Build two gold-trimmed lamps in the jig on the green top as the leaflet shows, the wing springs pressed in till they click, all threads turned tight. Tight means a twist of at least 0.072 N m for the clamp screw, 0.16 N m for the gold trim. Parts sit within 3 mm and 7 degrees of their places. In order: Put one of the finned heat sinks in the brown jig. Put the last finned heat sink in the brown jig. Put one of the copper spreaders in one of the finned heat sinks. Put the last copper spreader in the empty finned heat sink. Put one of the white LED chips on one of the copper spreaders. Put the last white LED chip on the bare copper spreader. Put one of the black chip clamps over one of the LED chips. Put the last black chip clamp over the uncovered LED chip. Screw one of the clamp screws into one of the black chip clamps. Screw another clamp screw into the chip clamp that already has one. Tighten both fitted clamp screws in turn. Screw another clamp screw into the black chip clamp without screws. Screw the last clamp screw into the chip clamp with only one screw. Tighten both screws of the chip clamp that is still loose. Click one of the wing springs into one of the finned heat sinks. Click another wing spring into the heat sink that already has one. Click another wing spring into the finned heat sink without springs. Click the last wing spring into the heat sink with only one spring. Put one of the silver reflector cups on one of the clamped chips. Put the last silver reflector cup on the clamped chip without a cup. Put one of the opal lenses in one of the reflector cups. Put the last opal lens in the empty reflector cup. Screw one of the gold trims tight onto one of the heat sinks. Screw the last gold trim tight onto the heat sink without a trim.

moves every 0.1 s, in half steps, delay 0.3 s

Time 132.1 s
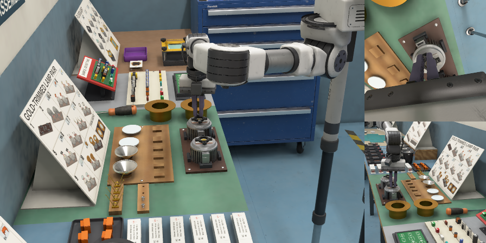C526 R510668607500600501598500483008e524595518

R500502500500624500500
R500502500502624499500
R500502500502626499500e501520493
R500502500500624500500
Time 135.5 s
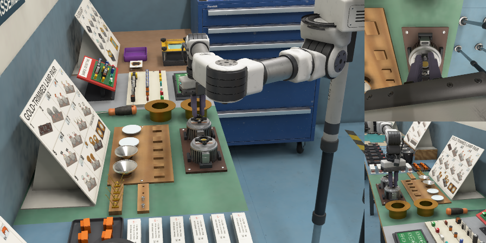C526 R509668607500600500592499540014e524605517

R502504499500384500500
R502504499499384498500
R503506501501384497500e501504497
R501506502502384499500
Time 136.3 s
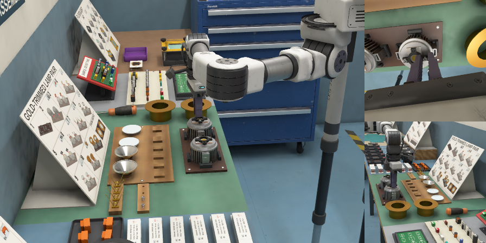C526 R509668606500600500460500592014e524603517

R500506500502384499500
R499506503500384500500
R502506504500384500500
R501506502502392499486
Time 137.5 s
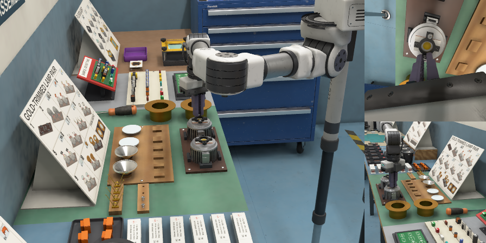C526 R510668607500600501413500451008e524600517

R499506498499546498500
R499506498500588500500e501514497
R499506498500612500500
R499506498500616500500
R499506498500616500500
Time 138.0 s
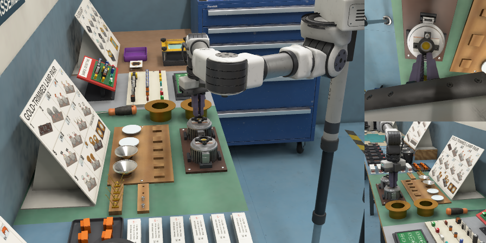C526 R510668607500600500402500480008e524601517

R497506499500616500500
R497506499500616500500
R496506500503616501500
R496506500502616499500e500516500
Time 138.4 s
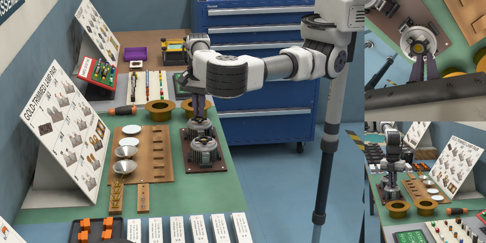C526 R510668607501600500419500559008e523602517

R496506500500616500500
R496506500501616502500
R496506500503616501500
R496506502503616501500
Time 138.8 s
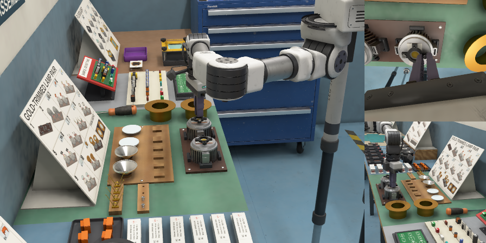C526 R510668607501600500488500599008e523604517

R496506502503618501500
R497506503501618502500
R497506503500610500510e497512503
R497506503502570499507
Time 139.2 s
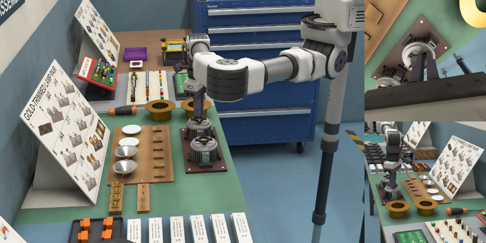C526 R510668606500600500565499576008e524604517

R498506505502528499500
hold
hold
hold
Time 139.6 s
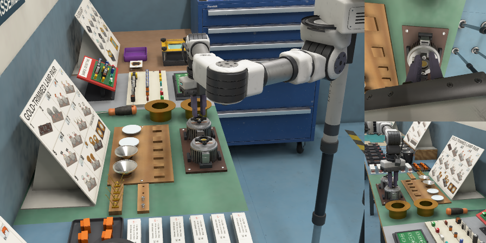C526 R510668606501600500594499534015e524605517

R497502503503458501500
R497500503503412501500
R500496500500390500500
R501492497500388500500
R499492494500388500500
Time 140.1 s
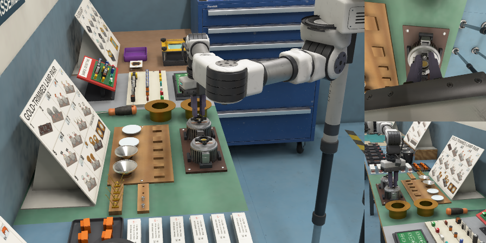C526 R509668607500600500580500561015e524605517

R500494491500388500500
R500498489500388500500
R499500487500388500500e510498487
R501500487500386500500
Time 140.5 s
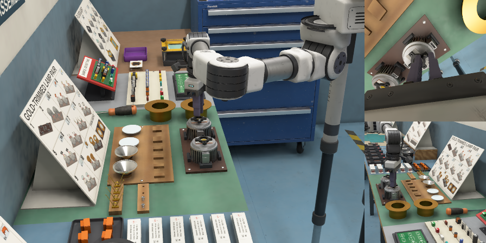C526 R510666606500600500520500598015e525602516

R501500487500386500500
R501500487500388500500
R501500487500388500500
R501500487500388500500
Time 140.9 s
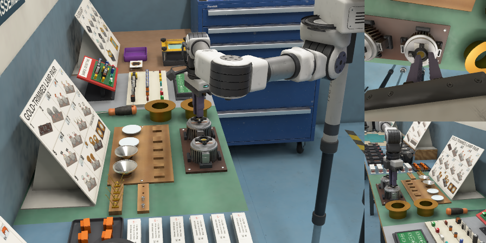C526 R510666603500600500434500575015e527600514

R499500487500388500500
R500500489500388500500
R501500488500388500500
R501500488500388500500
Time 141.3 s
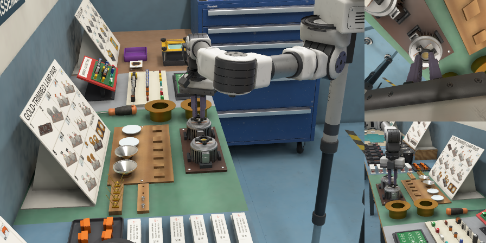C526 R510666601500600500401500513015e529597512

R500500491500388500500
R500502491500388500500e507492497
R499502492500388500500
R499502494500388500500
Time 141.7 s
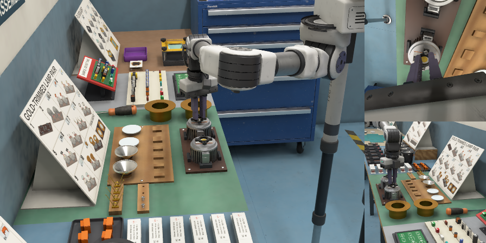C526 R510666598500600501423501436015e531594511

R500502496500388500500
R501504497500388500500
R499506498500388500500
R499506498499388498500
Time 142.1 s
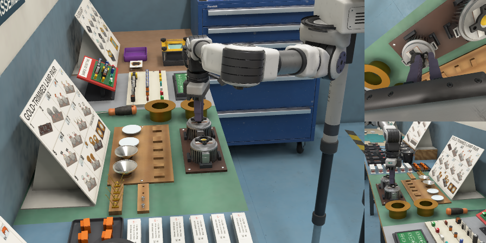C526 R510667597500600501504501400015e532591510

R500504500499396498500
R500504500500434500500
R500508500500474500485
hold
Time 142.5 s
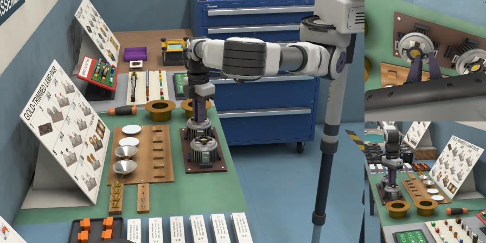C526 R510667596501600501568500427015e533587511

hold
hold
hold
hold
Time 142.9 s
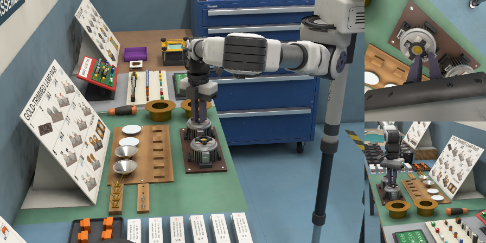C526 R510667596500600500582500443008e533586511

R501510502500510500500
R501510502500550500500e496520495
R501508502500594500500
R500508500502616499500
R500508500502622499500
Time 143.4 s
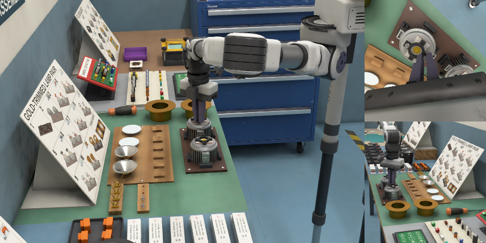C526 R510667596500600500578500438008e533587511

R500508500502622499500
R500508500500622500500
R500508500500622500500
R500508500500622500500
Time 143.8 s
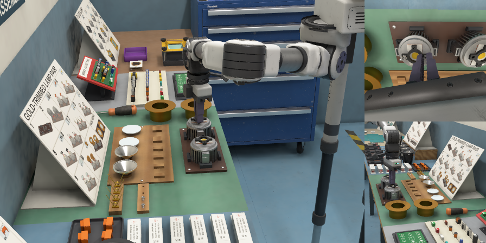C526 R510667596500600501508501400008e532591510

R500508500500622500500
R499508498500622500500e499524494
R499508498500622500500
R499508498500622500500
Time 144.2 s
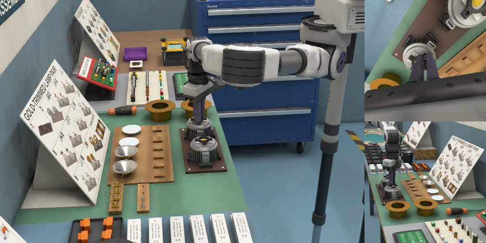C526 R510668597500600500429500429008e532594510

R499508498500624500500
R497508499500624500500
R497508499500622500500
R497508497500622500500
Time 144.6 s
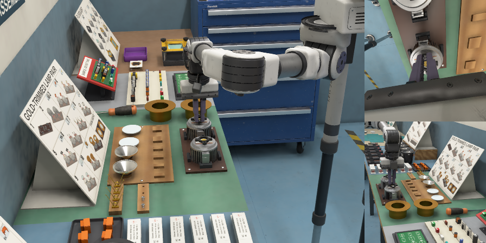C526 R510668597500600501400500509008e532597509

R497508497500622500500
R497508499500622500500
R496508500500622500500e497518499
R496508500501622502500e499518498
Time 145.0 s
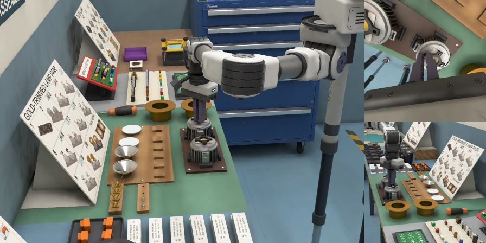C526 R510668596501600501443500582008e532599508

R496508500501622502500e499516498
R496508500501622502500e498516501
R496508500500624500500
R496508502501616502510
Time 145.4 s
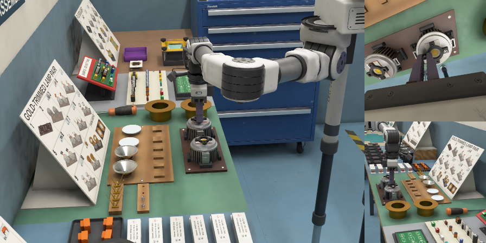C526 R510668596501600501526499597008e532601508

R496508502501574502507
hold
R498508501500508500500
hold
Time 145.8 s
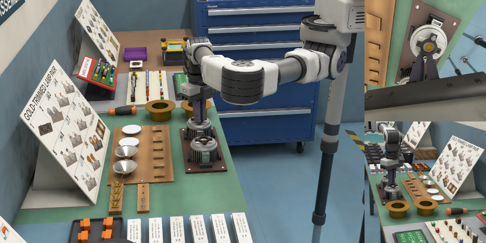C526 R510668596500600501590500545013e532603508

hold
R498508501500500500500
hold
hold
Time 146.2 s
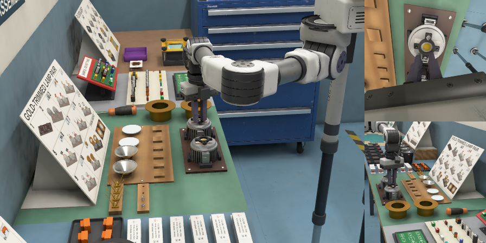C526 R510668596501600501591499542015e532603508

R498504501500454500500
R498502501498406501500
R500498500498384501500
R501494502500382500500
R500494504500382500500
R499494507500382500500
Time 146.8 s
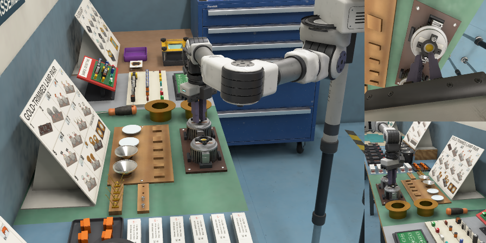C526 R510667596500600500556500583015e532601508

R498496510500382500500
R499498512500382500500e491494510
R499500513500382500500
R499502513500382500500
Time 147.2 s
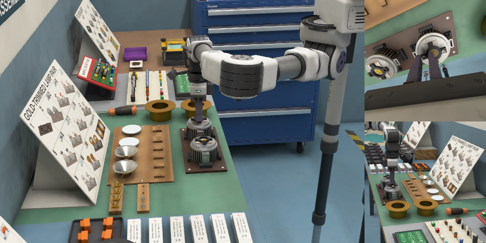C526 R510666598500600500485500599015e531598510

R499500513500382500500
R501500513500384500500
R501500513500384500500
R499500513500382500500
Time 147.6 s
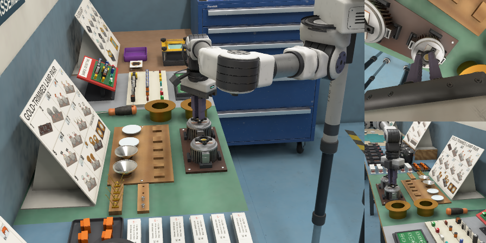C526 R510666600500600500415500553015e529596513

R499500512500382500500
R500500509500382500500
R500500509500382500500
R500500509500382500500
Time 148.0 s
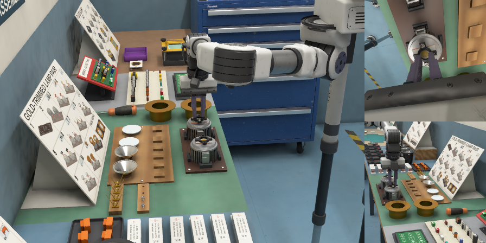C526 R510666603500600500405500470015e527592516

R500502509500382500500
R500502509500382500500
R499502507500384500500e498484510
R501502506500384500500
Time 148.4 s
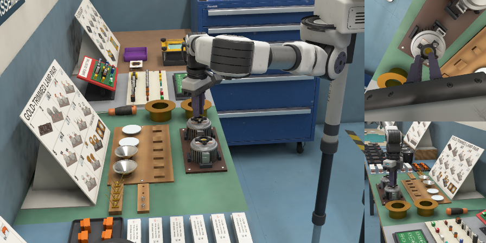C526 R509666605501600500460501408015e526588518

R502504504500382500500
R501504502500382500500
R501504502500382500500
R500504500499390498500
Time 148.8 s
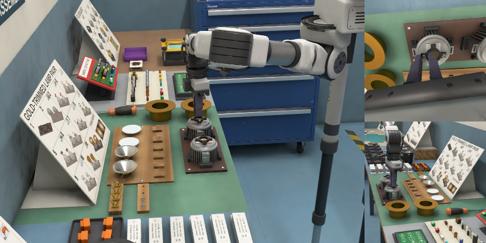C526 R509667607500600501553500415015e526583520

R500506500499430498500
R499508498500474500485
R500508500500496500500
hold
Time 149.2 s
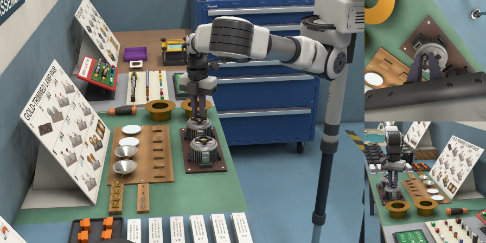C526 R509667607501600501596500471015e527579522

hold
hold
hold
hold
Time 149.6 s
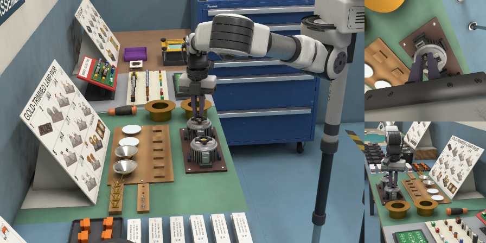C526 R509668607500600501596500473008e526579523

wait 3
R499510498
R499520498
R499530498500510500500
R499532498500550500500
R499532498500596500500e490538493
R499532498500622500500
